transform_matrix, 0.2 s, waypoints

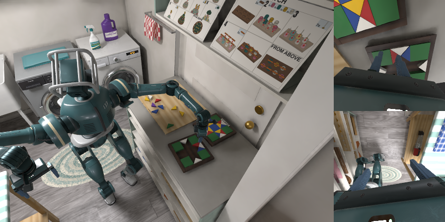R 307 -369 313, 0 0 -100, 0 -100 0, 110. L 526 433 66, 0 0 -100, 72 -69 0, 36. Base. Camera 912 -261 1099, -49 50 -72, 71 70 0
right matrix: 1.000 0.000 -0.001 0.307 0.000 -1.000 -0.001 -0.369 -0.001 0.001 -1.000 0.313; gripper: 0.110
left matrix: 0.689 0.725 0.003 0.526 0.725 -0.689 -0.002 0.433 0.000 0.004 -1.000 0.066; gripper: 0.036
base: 0.000 0.000 0.000

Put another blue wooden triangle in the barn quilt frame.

right matrix: 1.000 0.001 0.000 0.307 0.001 -1.000 -0.001 -0.370 0.000 0.001 -1.000 0.313
left matrix: 0.795 0.607 -0.006 0.495 0.607 -0.795 0.001 0.480 -0.004 -0.005 -1.000 0.065
